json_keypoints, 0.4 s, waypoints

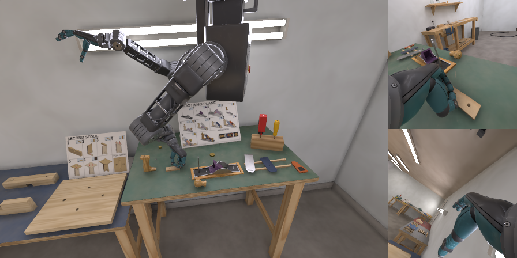R 720 127 648, 75 34 -57, 52 24 82, 96, tips 15 -12 123, 21 106 124, 4 106 125, -13 107 122. L 249 105 7, 5 37 -93, 99 -14 0, 0, tips 18 -36 106, 19 -55 107, 7 -44 70, -10 -40 62. Base. Camera -117 815 680, 29 -83 -47, -95 -31 -5
{"right": {"points": [630.6, 85.2, 716.5, 690.1, 112.7, 600.4, 750.1, 140.5, 695.7], "thumb": [15.0, -12.1, 123.1], "index": [21.1, 105.7, 124.2], "middle": [4.0, 106.4, 125.3], "ring": [-12.5, 106.7, 121.6]}, "left": {"points": [243.7, 60.6, 117.9, 259.4, 104.0, 6.6, 239.6, 106.8, 6.7], "thumb": [17.6, -35.8, 105.7], "index": [18.8, -54.9, 107.4], "middle": [6.6, -43.9, 69.8], "ring": [-9.7, -40.4, 61.7]}, "base": [0.0, 0.0, 0.000]}

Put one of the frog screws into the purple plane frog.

{"right": {"points": [630.7, 85.2, 716.6, 690.2, 112.7, 600.5, 750.2, 140.5, 695.8], "thumb": [14.9, -12.0, 123.1], "index": [21.1, 105.6, 124.2], "middle": [3.9, 106.3, 125.3], "ring": [-12.6, 106.7, 121.6]}, "left": {"points": [243.6, 59.0, 120.0, 259.5, 102.3, 8.7, 239.3, 105.2, 8.8], "thumb": [17.7, -37.0, 104.9], "index": [18.7, -52.8, 106.7], "middle": [6.6, -43.8, 68.8], "ring": [-9.8, -41.3, 61.0]}}
